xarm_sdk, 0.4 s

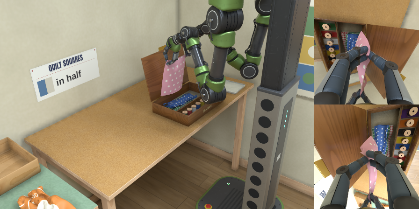R 493 -100 340, 34 0 -94, -94 0 -34, 0, tips 0 -1 143, 12 7 146, -12 10 144. L 494 86 341, 34 0 -94, 94 0 34, 0, tips 0 6 146, 12 -5 147, -12 -4 147. Base. Camera -545 1397 965, 58 -66 -48, -77 -64 -4
right.set_servo_cartesian([493.0, -99.9, 340.4, -160.1, 0.2, -90.1])
right.set_gripper_position(0)
right.move_thumb(0.0, -1.4, 143.3)
right.move_index(11.5, 6.7, 146.2)
right.move_middle(-11.5, 9.7, 144.4)
left.set_servo_cartesian([494.3, 85.9, 341.0, 160.3, -0.1, 90.0])
left.set_gripper_position(0)
left.move_thumb(0.0, 6.4, 146.0)
left.move_index(11.5, -4.9, 147.0)
left.move_middle(-11.5, -4.5, 147.0)
base.move(0.0, 0.0, 0.0)

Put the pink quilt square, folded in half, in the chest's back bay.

right.set_servo_cartesian([492.4, -98.9, 340.8, -160.1, 0.1, -90.1])
right.move_thumb(0.0, 9.3, 137.2)
right.move_index(11.5, -5.7, 140.7)
right.move_middle(-11.5, 3.8, 142.0)
left.set_servo_cartesian([493.7, 87.0, 341.1, 160.2, 0.0, 90.0])
left.set_gripper_position(4)
left.move_thumb(0.0, -10.5, 137.1)
left.move_index(11.5, 7.9, 141.2)
left.move_middle(-11.5, 8.6, 140.5)
base.move(11.0, -38.9, 0.0)
